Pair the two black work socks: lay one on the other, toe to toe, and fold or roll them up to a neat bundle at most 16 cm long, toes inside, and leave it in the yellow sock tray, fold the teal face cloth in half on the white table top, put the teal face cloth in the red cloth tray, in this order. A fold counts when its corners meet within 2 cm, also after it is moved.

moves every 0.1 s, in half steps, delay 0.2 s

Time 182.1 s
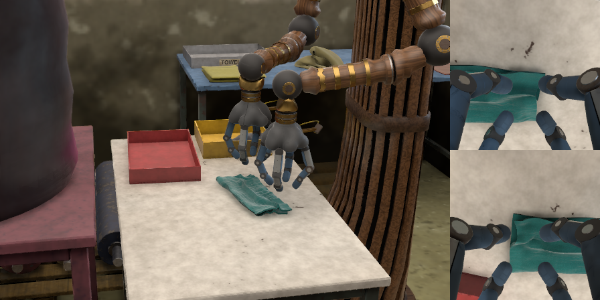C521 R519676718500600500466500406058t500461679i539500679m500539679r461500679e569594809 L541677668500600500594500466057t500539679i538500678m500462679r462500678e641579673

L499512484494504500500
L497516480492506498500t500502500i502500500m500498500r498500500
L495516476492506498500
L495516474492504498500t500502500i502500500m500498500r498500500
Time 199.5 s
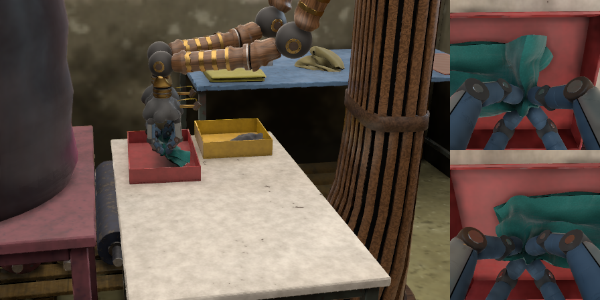C521 R444683778500600500440500420011t500482675i515499673m498513672r490502671e538587814 L449683739501600501580500440013t500518674i517501674m499485673r485501673e549585724

R484528497 L482526497
R490516497 L492516498
L498506498
hold
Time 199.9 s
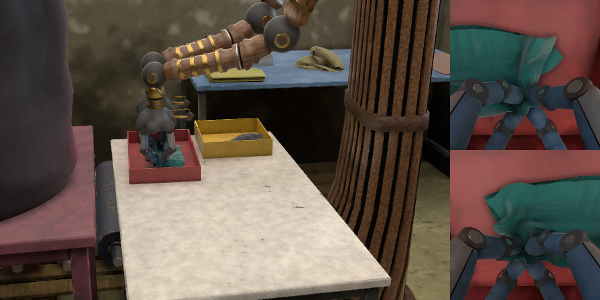C521 R439690777500600500440500420011t500482675i515499673m498513672r490502671e532584812 L445690739500600501580500440013t500518674i517501674m499485673r485501673e542582725

hold
R502500500
hold
R498504500 L500502498
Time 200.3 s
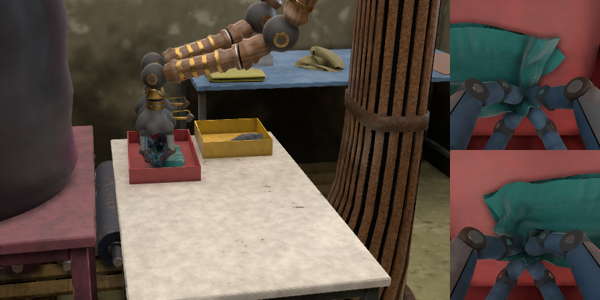C521 R439690777500600500440500420011t500482675i515499673m498513672r490502671e532584812 L445690739500600500580500440013t500518674i517501674m499485673r485501673e542582725

R498508500 L498506498
R496510500 L496510498
R494510500t500520487i472501480m502474481r523498483 L494510498t500480487i469499477m501528479r527499480
R494508504t500516491i478501485m502480487r517498488 L494508494t500482489i471499480m501526482r525499483
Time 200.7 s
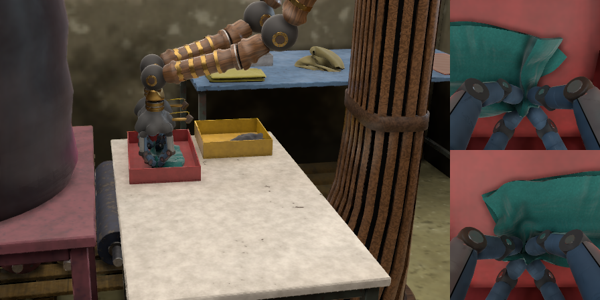C521 R438691777500600500440500420011t500482675i515499673m498513672r490502671e530583812 L444691739500600500580500440013t500518674i517501674m499485673r485501673e540581725

R492506506t500514492i480501487m502482489r515498490 L494504492t500483490i473499482m501524483r523499484
R494506508t500508496i488501493m502490494r507498496 L495500490t500490494i481499489m501516490r515500491
R494504508t500499501i501501501m502503502r494498503 L497500490t500501500i497499498m501500499r499500500
R494504508t500486504i516501505m502518506r479498507 L497500490t500515504i514500504m501483505r483500506
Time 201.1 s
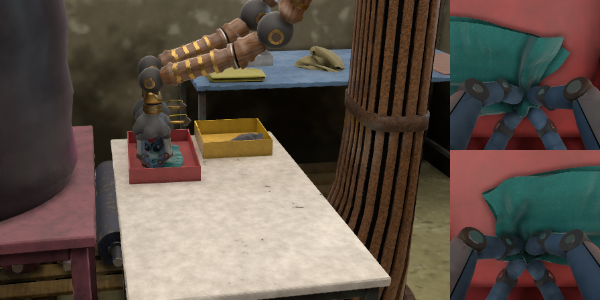C521 R436692778500600500440500420014t500481676i516499674m498514673r489502672e527581811 L442693737500600501580500440014t500518675i518500675m499484674r485500673e537579725

R496502508t500491503i512500505m502513505r483498507 L497500488t500511504i511500504m501487505r486500506
R498502508t500485503i519500505m502518504r478498506 L499502488t500516504i517500504m501481505r481500505
R498502508t500491502i512500503m500506501r493499502 L501502490t500509503m501492502r487500503
R497502510t500485502i517500502m500507500r493500500 L501502490t500515502i516500502m500492500r484500501
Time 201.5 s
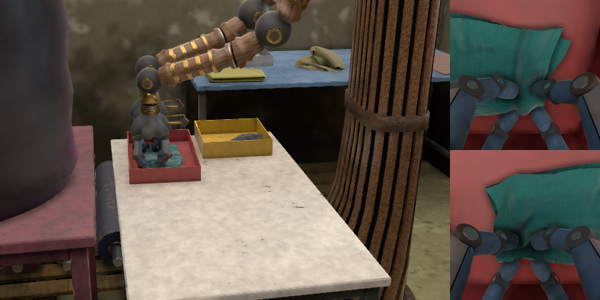C521 R434692779500600500440500420036t500473678i527500678m500529678r471500679e525580811 L441692735500600501580500440040t500529678i528500678m500470679r471500679e536579724

R497504510t500489502i512500502m500501500r499500499 L501502490t500509501i511500501m500499499r490500501
R500504508t500485501i516500501m500507500r494500499 L503502490t500514500i514500501m500494499r487500500
R500500508t500486501i515500501m500507500r494500500 L503502490i512499501
R502494506t500487501i514500501m500506500r494500500 L504494492t500509500m500496500r495500499
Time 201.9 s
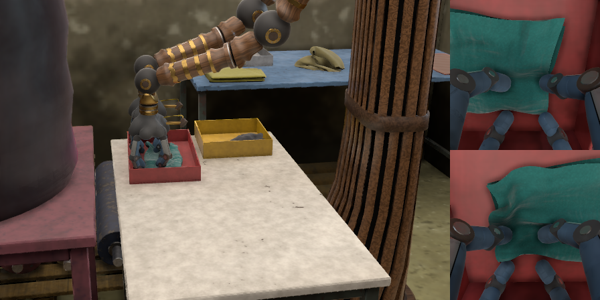C521 R433692781500600500440500420053t500462678i538500678m500535679r465500679e524580812 L440692733500600501580500440058t500541679i541500679m500463679r457500680e535578724

R504484504 L506484494t500501499i501500499m500504499r505500498
R508472504t500506498i491501497m500489496r511500496 L508472496t500483495i477500492m500521492r524500492
R512462505t500523493i469500489m500472488r528500488 L512462499t500470489i459500482m500536482r539500483
R520454505t500533487i454500479m500460478r540500478 L520454499t500499501i500500501m500494502r499500502
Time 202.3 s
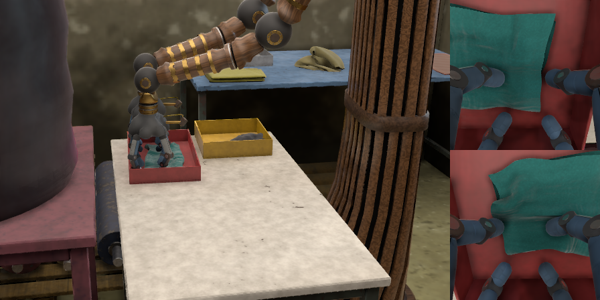C521 R433689782500600500440500420068t500451679i549500679m500539678r461500678e527581813 L440689732500600500580500440059t500545678i543500677m500466677r459500677e538580723

R528450509t500496502i506500503m500511504r489500504 L530450496t500506504i508500505m500492506r493500505
R533448514t500489506i515500509m500519510r481500510 L538448496t500513507i520500510m500475511r480500510
R535450512t500484508i524500512m499529513r471501513 L538450496t500504502r491500503
R528462509m500513504 L530462496
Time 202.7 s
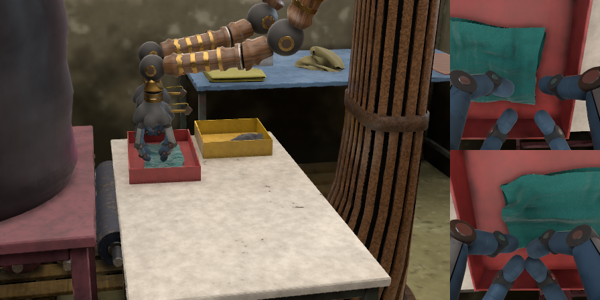C521 R439677785499600500440499420051t500461678i535500677m500532677r469500677e537586816 L447677732499600500580501440055t500540679i538500678m500465678r463500678e548586721

R518474507 L520476497m500496500
L510490499
R502496500m500501500
hold
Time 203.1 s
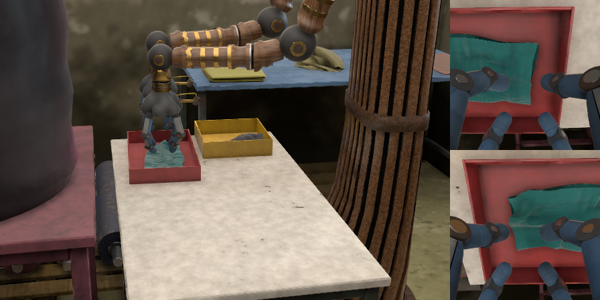C521 R443673786499600500440500420062t500459679i540500679m500540679r460500679e542589817 L450673731500600500580501440062t500541679i540500679m500460679r459500679e554588720

L502498500
hold
R504498500
R504498498
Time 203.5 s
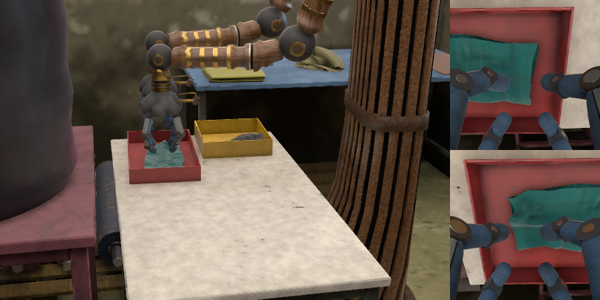C521 R442673786500600500440500420062t500459679i540500679m500541679r459500679e542589817 L450673731500600500580500440062t500541679i540500679m500459679r459500679e554588720

hold
hold
hold
R508492508 L508492492
R515484521 L519484483
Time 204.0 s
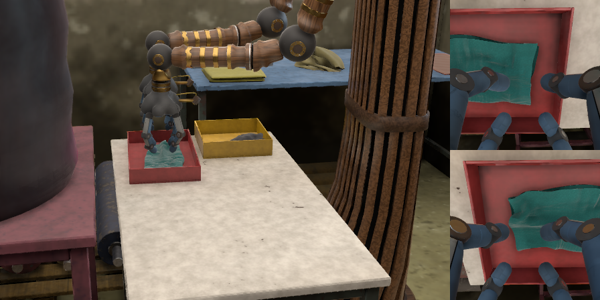C521 R443673786500600500440500420062t500459679i540500679m500541679r459500679e542589817 L450673731500600500580500440062t500541679i540500679m500459679r459500679e554588720

R524472535 L534472470
R533464550 L546462458
R537456562 L555456449
R539454568 L557454445
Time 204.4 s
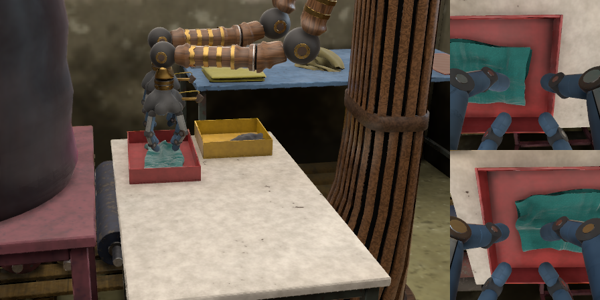C521 R447667793499600500440499420062t500459679i540500679m500541679r459500679e549591819 L457667725500600500580500440062t500541679i540500679m500459679r459500679e561591715

R537456564 L553456447
R533460558 L546460452
R524472541 L534472464
R515482525 L523482477
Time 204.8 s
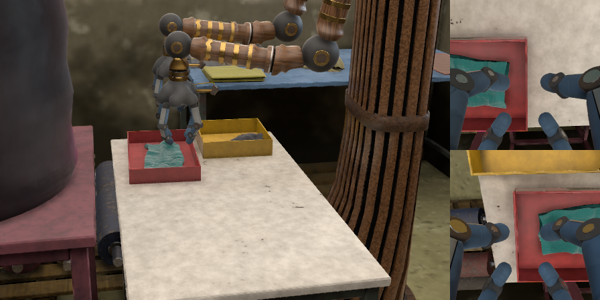C521 R454658806499600500440499420062t500459679i540500679m500541679r459500679e559594821 L467658715499600501580501440062t500541679i540500679m500459679r459500679e573594707

R509492514 L513492489
hold
hold
hold
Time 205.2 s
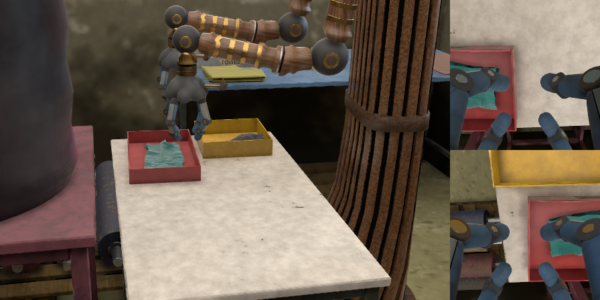C521 R457655811499600500440500420062t500459679i540500679m500541679r459500679e561594822 L471655710500600501580501440062t500541679i540500679m500459679r459500679e575595705

hold
L502498500
hold
hold
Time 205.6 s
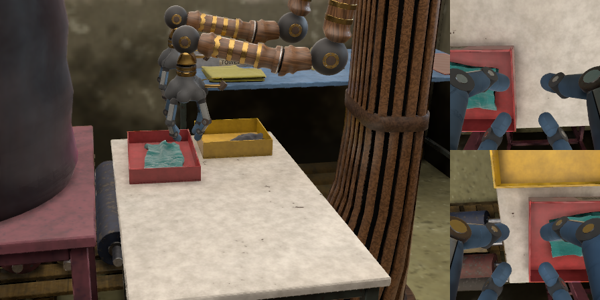C521 R457655811500600500440500420062t500459679i540500679m500541679r459500679e561594822 L471655711500600500580500440062t500541679i540500679m500459679r459500679e575595705

hold
hold
hold
hold
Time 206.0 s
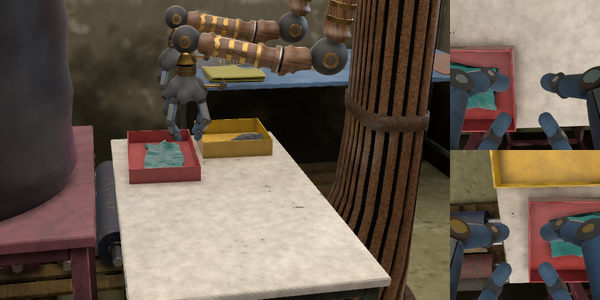C521 R457655811500600500440500420062t500459679i540500679m500541679r459500679e561594822 L471655711500600500580500440062t500541679i540500679m500459679r459500679e575594705

hold
hold
hold
hold
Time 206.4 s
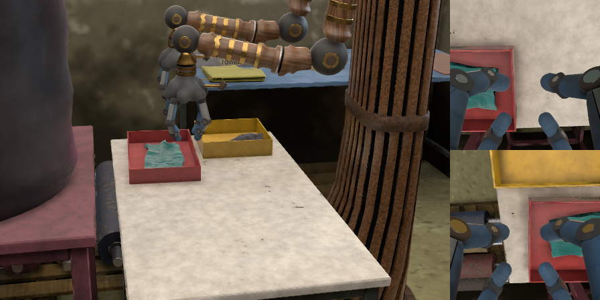C521 R457655811500600500440500420062t500459679i540500679m500541679r459500679e561594822 L471655711500600500580500440062t500541679i540500679m500459679r459500679e575594705

done
